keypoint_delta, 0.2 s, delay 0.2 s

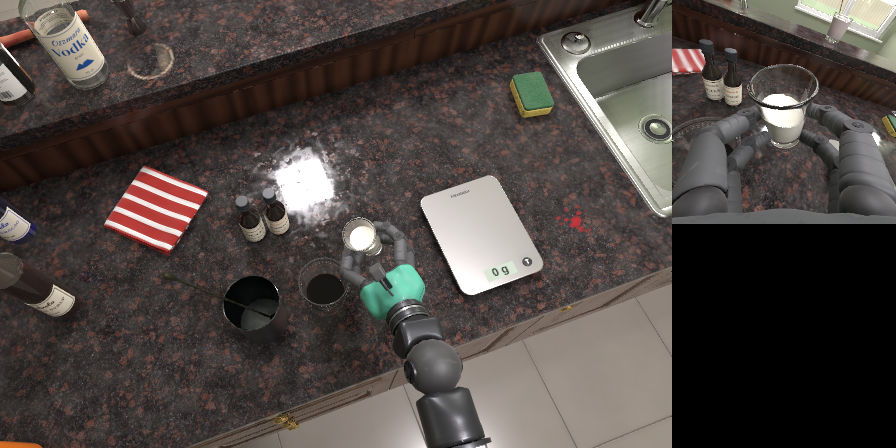R 24 801 330, -32 36 88, 85 -30 44, 37, tips 18 -26 146, 18 27 146, -18 25 146, -18 -24 146. Camera 952, -3 91 42, 100 4 0

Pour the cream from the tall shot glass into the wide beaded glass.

R496500497514497506487503494t500514496i500479493m500480493r500518494
